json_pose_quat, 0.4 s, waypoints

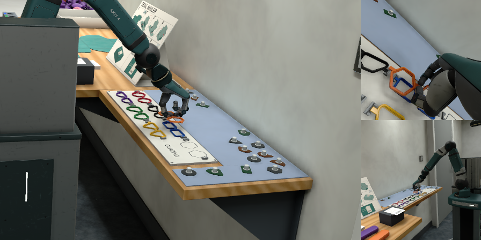R 84 -481 34, 1 0 -100, 1 -100 0, 0, tips 18 35 106, 19 53 108, 7 44 63. Base. Camera -1560 200 653, 87 -37 -33, -36 -93 11
{"arm": {"position": [0.084, -0.481, 0.034], "rotation": [0.001, -1.000, -0.003, -0.005], "gripper": 0.000, "thumb": [0.018, 0.035, 0.106], "index": [0.019, 0.053, 0.108], "middle": [0.007, 0.044, 0.063]}, "base": [0.000, 0.000, 0.000]}

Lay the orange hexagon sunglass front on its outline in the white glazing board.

{"arm": {"position": [0.085, -0.481, 0.034], "rotation": [0.001, -1.000, -0.002, -0.004], "thumb": [0.020, 0.052, 0.096], "index": [0.022, 0.037, 0.097]}, "base": [-0.103, 0.000, 0.001]}
